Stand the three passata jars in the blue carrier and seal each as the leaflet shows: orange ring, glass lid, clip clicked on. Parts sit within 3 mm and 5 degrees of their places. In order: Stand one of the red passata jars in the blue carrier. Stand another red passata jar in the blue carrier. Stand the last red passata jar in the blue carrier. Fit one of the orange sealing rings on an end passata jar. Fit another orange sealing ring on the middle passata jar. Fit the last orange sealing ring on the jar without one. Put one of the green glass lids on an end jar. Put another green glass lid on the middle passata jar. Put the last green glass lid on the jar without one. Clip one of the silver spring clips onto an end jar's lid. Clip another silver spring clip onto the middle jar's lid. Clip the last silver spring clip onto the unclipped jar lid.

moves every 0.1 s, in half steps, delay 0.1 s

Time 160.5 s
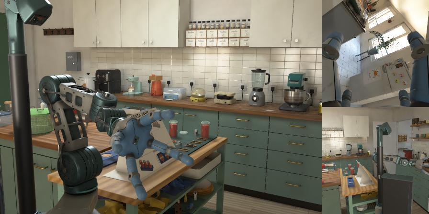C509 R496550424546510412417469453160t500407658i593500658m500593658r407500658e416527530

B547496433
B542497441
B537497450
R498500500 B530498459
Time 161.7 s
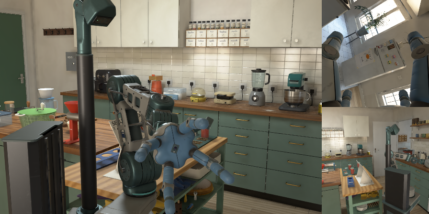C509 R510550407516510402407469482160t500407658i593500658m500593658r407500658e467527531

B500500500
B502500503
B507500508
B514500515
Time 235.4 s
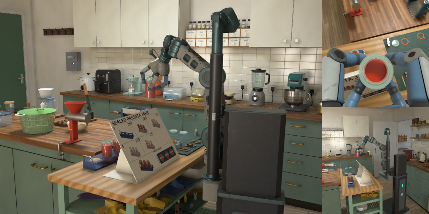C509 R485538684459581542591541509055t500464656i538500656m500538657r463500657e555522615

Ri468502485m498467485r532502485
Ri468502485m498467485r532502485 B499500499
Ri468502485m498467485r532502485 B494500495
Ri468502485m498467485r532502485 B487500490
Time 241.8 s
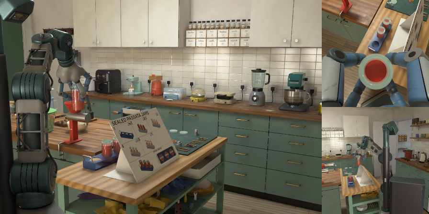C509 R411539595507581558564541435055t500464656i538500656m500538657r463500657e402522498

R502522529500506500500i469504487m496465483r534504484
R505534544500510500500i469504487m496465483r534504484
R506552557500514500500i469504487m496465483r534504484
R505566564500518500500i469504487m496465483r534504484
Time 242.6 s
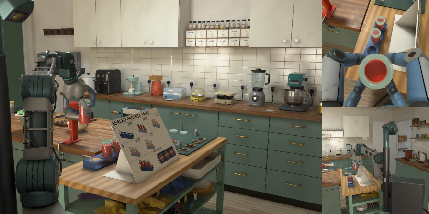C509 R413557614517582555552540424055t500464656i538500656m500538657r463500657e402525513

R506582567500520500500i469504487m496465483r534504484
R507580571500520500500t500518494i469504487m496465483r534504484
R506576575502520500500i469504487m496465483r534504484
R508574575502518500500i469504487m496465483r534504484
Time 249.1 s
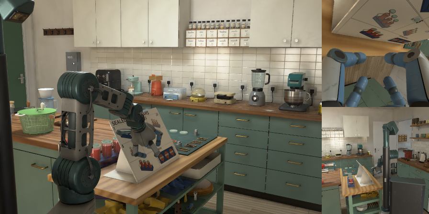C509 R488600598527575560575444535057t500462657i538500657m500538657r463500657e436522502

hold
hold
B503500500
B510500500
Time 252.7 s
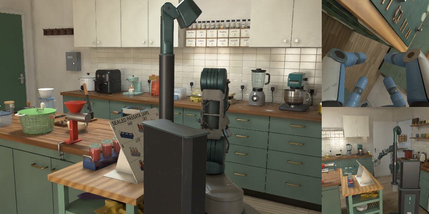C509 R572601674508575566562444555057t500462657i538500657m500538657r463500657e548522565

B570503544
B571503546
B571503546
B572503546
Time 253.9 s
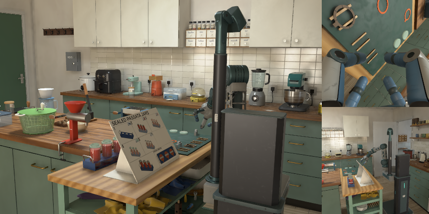C509 R562601743480575564534444576057t500462657i538500657m500538657r463500657e585522634

B555502534
B550502531
B546502530
R500500498 B542502527
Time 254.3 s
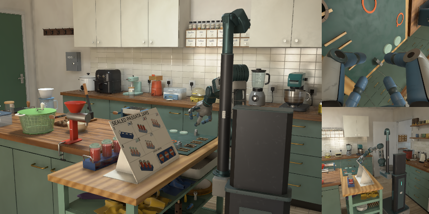C509 R556601758474575561526444579057t500462657i538500657m500538657r463500657e590522654

B538502523
B533501519
R500498500 B527501515
R502498500 B521501512
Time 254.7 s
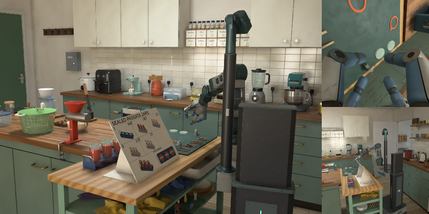C509 R549601770469575559519444581057t500462657i538500657m500538657r463500657e591522668

B516501510
B511501506
hold
hold
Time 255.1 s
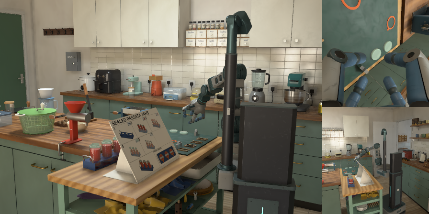C509 R547601775468575558517444581057t500462657i538500657m500538657r463500657e592522675

hold
hold
hold
hold
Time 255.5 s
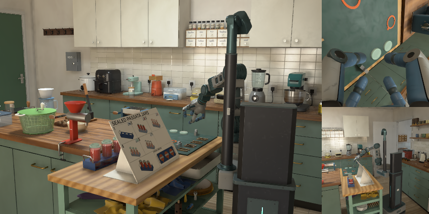C509 R548601774468575558517444581057t500462657i538500657m500538657r463500657e592522675

hold
hold
hold
R498496498498500500500 B500500500
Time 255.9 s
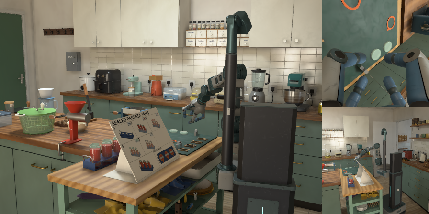C509 R547601774468575558517444581057t500462657i538500657m500538657r463500657e592522675

R493492496493498496500
R481492492482496490500
R470500487473494484500
R454514478468490479500
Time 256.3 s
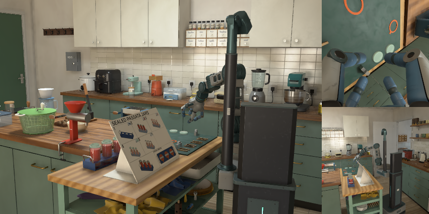C509 R545600773470581550513451586057t500462657i538500657m500538657r463500657e591522676

R441532471466486478500
R430556465471482482500
R428576462477482483500
R434580465476484479500
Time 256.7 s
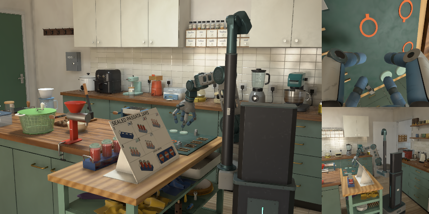C509 R534607767478593530499469595057t500462657i538500657m500538657r463500657e582526687

R439572471472486476500
R450560477472490476500
R461548481476494480500
R474536486484496486500
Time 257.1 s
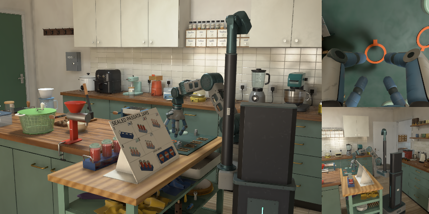C509 R520624759495600507485493599057t500462657i538500657m500538657r463500657e567536699

R485526493491498492500
R493512494
R498504500498500500500
R502500500
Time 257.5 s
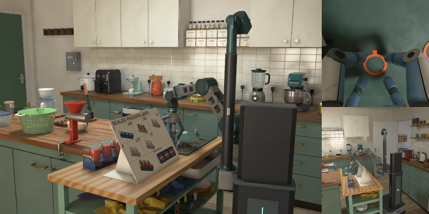C509 R517628757500600500483500599057t500462657i538500657m500538657r463500657e561543704

hold
R502500500
R502508500500498500500
R502516502
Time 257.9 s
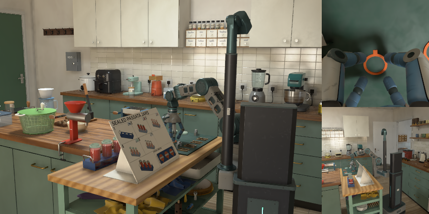C509 R517629757500600500483500599057t500462657i538500657m500538657r463500657e561543704

R500518502
R500516500
hold
hold
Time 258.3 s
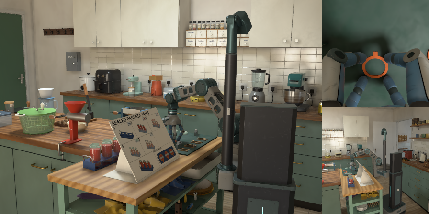C509 R517632758500600500483500598057t500462657i537500657m500538657r463500657e561544705

hold
R500502500i501500500
R500500500t500505500i496500500m500495500r504500500
hold
Ri495500500
Rt500505500i495500500m500495500r504500500
Rt500505500i495500500m500495500r504500500
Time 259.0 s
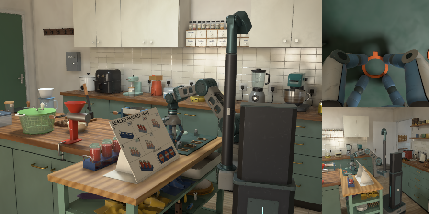C509 R517632758500600500483500598048t500467657i533500657m500534657r466500657e561544705

Ri495500500
Rt500505500i495500500m500495500r504500500
Rt500505500i495500500m500495500r504500500
Rt500505500i495500500m500495500
Rt500505500i495500500m500495500r504500501
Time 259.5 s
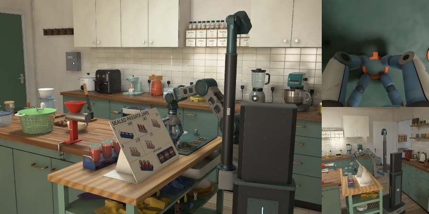C509 R517632758500600500482500598037t500473658i528500658m500529658r471500657e561544705

Rt500501500i498500500m500499500r504500501
R502502500i500500499r504500500
Rt500504498i496500498m500495498r503500498
Rt500507497i491500496m500491496r507500496
Ri490500497
Rm500492497
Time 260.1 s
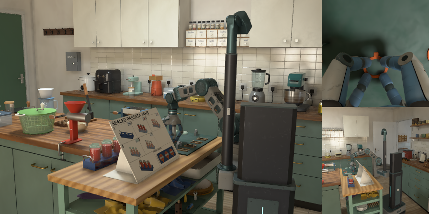C509 R517632758500600500482500598029t500476657i526500657m500525657r475500657e561544705

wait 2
Rt500502499i495500498m500496498r503500499
Rt500501500i497500499m500497499r502500500
hold
Rr501500500
hold
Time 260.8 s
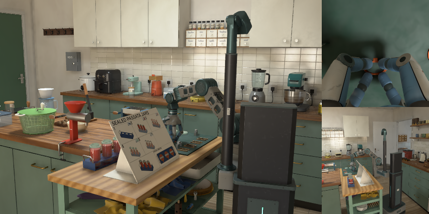C509 R517632758500600500483500598023t500479656i521500656m500522656r478500656e561544705

R500498500
R500482500
R501462496502498500500
R507446485503494503500
R511436470505490505500
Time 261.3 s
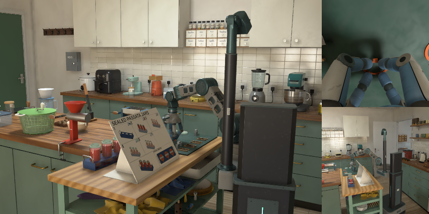C509 R517628757500600500482500598023t500479656i521500656m500522656r478500656e562542704

R508430453510480510500
R501426437517468516500
R495422427521460517500
R491422427521456515500t500502499i497500498m500497499r502500499e553456407
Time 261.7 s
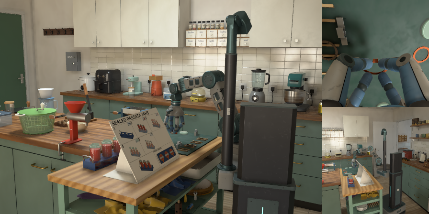C509 R518614748491599508468489594023t500479656i521500656m500522656r478500656e570530691

R488422430520454510500i496500498m500496499r503500499
R488420432519452506500
R488416434518452502500
R484416433516452499500
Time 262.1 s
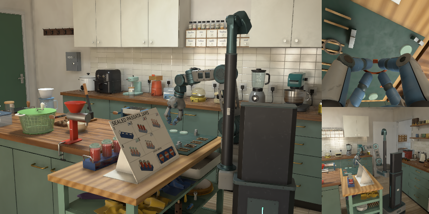C509 R515596733478596519440471575022t500480656i521500656m500521656r478500656e582523672

R479416434517450497500
R479416434515448495500
R479416434513448495500
R475420435513448495500
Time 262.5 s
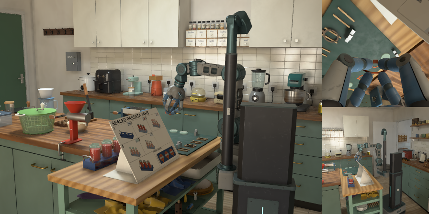C509 R511578719471593522417464543022t500480656i520500656m500521656r479500656e588522662

R471424435512448492500
R468426430512448492500
R464432427512446492500
R461440424512446492500
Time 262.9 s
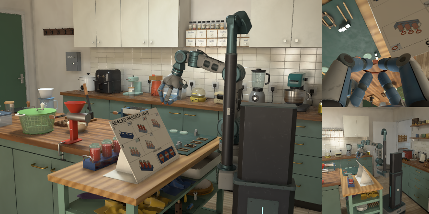C509 R505561704467593519406466505022t500480656i520500656m500521656r479500656e587522658

R453452423511448494500
R449464422511450496500
R454476429509458498500
R460486438504466499500
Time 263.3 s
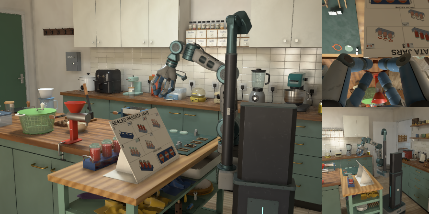C509 R496550688465593514411472465022t500480656i520500656m500521656r479500656e579522655

R471494453502478498500
R482498470502488500500
R492500482
hold
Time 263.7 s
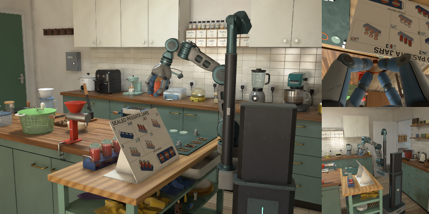C509 R489548677464593511418474449022t500480656i520500656m500521656r479500656e574523654

R500500502
hold
hold
hold
